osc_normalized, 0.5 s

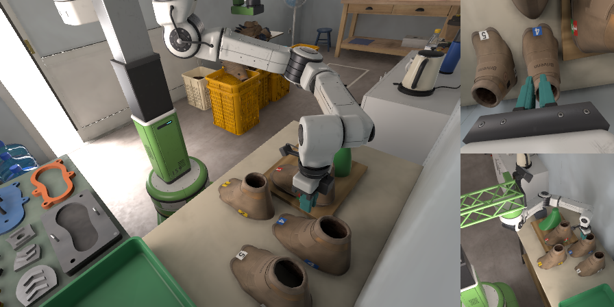R 828 -61 190, 3 0 -100, 0 100 0, 14. Base. Camera 987 -451 701, -58 51 -63, 71 70 -9

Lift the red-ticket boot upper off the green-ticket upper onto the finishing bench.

[-0.214, 0.695, 0.047, -0.007, 0.028, 0.014, 0.71, 0.000, 0.000, 0.000]
